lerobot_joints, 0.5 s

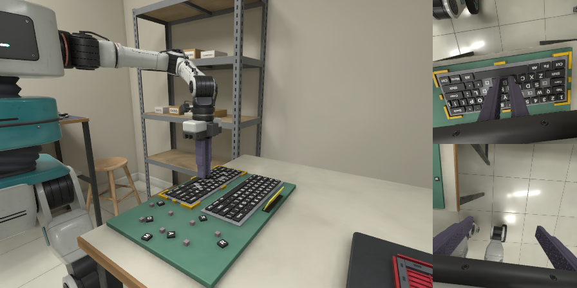R joints 107 39 -88 107 -74 98 -110, 415 -148 1018, 0 0 -100, 0 -100 0, 128. L joints 83 78 -101 108 83 -73 -145, 387 411 793, 0 0 -100, -8 100 0, 15. Torso joints 330. Base. Camera 831 -72 1049, -61 75 -24, 77 63 0
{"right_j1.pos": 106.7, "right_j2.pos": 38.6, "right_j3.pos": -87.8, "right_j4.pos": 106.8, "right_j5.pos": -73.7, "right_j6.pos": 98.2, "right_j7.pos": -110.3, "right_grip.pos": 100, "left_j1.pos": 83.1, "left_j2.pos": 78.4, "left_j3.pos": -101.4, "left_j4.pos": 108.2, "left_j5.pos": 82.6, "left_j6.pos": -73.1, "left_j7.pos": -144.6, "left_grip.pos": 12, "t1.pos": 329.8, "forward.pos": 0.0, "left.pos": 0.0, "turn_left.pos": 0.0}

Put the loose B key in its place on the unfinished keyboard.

{"right_j1.pos": 106.7, "right_j2.pos": 38.5, "right_j3.pos": -87.8, "right_j4.pos": 106.8, "right_j5.pos": -73.7, "right_j6.pos": 98.2, "right_j7.pos": -110.3, "right_grip.pos": 100, "left_j1.pos": 82.3, "left_j2.pos": 78.0, "left_j3.pos": -101.7, "left_j4.pos": 107.8, "left_j5.pos": 82.1, "left_j6.pos": -72.1, "left_j7.pos": -144.5, "left_grip.pos": 0, "t1.pos": 329.8, "forward.pos": -0.1, "left.pos": 0.0, "turn_left.pos": 0.0}
